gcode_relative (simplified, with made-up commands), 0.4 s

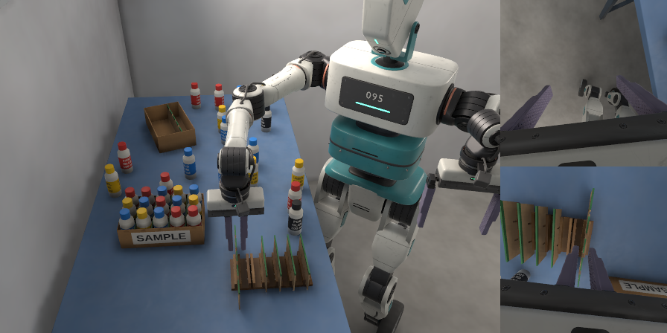R 619 -128 113, -1 0 -100, 63 -78 -1, 20. L 360 301 213, 0 0 -100, 42 -91 0, 128. Base. Camera 1226 332 919, -66 -46 -60, -57 82 0

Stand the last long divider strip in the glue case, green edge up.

T1 G91 G1 X2.3 Y2.7 Z-5.1
